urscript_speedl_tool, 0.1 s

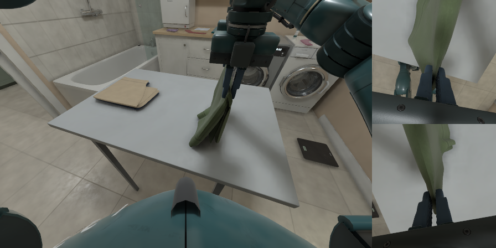R 154 164 482, 0 100 -1, -97 0 23, 8. L 107 163 274, 1 100 0, 97 -1 -24, 8. Base. Head 0 45. Camera 1197, 0 71 71, 100 0 0

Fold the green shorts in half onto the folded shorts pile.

speedl(in_tool([0.028, 0.001, -0.058, 0.00, 0.00, 0.09]), a=5) # right
rq_move(239) # right
speedl(in_tool([-0.021, -0.011, -0.057, -0.01, -0.01, 0.09]), a=5) # left
rq_move(244) # left
set_base([0.000, 0.000, 0.00])
set_head([0.00, 0.00])
